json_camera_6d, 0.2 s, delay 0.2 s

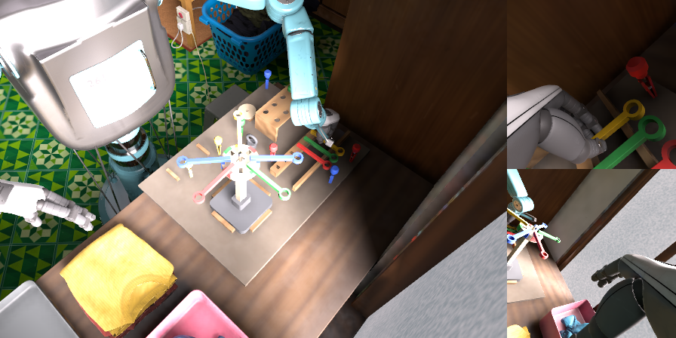R -338 90 688, 32 53 78, 94 -8 -33, 96, tips 15 -12 123, 21 106 124, 4 106 125. L 209 -94 1173, -2 54 84, -67 62 -41, 6, tips 15 -36 124, 21 -56 126, 4 -58 125. Base. Camera 991, 2 -53 -85
{"right": {"position": [-0.338, 0.090, 0.688], "rotation": [0.120, -0.842, 0.525, 0.939, -0.075, -0.334], "gripper": 0.096, "thumb": [0.015, -0.012, 0.123], "index": [0.021, 0.106, 0.124], "middle": [0.004, 0.106, 0.125]}, "left": {"position": [0.209, -0.094, 1.173], "rotation": [0.738, 0.577, -0.349, -0.674, 0.616, -0.408], "gripper": 0.006, "thumb": [0.015, -0.036, 0.124], "index": [0.021, -0.056, 0.126], "middle": [0.004, -0.058, 0.125]}, "base": [0.000, 0.000, 0.000]}

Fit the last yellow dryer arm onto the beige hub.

{"right": {"position": [-0.338, 0.090, 0.687], "rotation": [0.120, -0.842, 0.526, 0.939, -0.075, -0.334], "gripper": 0.096, "thumb": [0.015, -0.012, 0.123], "index": [0.021, 0.106, 0.124], "middle": [0.004, 0.106, 0.125]}, "left": {"position": [0.209, -0.097, 1.168], "rotation": [0.738, 0.577, -0.349, -0.674, 0.616, -0.407], "gripper": 0.000, "thumb": [0.016, -0.052, 0.118], "index": [0.020, -0.046, 0.121], "middle": [0.004, -0.051, 0.123]}, "base": [0.000, 0.000, 0.000]}
